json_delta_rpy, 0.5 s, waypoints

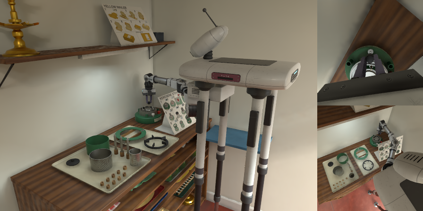R 864 -328 993, 10 -10 -99, -66 -76 0, 22. Base. Camera -401 1225 1613, 57 -76 -31, -80 -59 -2

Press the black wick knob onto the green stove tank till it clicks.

{"arm": {"position": {"x": 1.5, "y": -4.1, "z": -12.4}, "rotation": {"roll": -0.2, "pitch": -0.8, "yaw": -1.3}, "grip": 0.00}, "base": {"forward": -0.2, "left": 0.1, "turn_left": 0.0}}
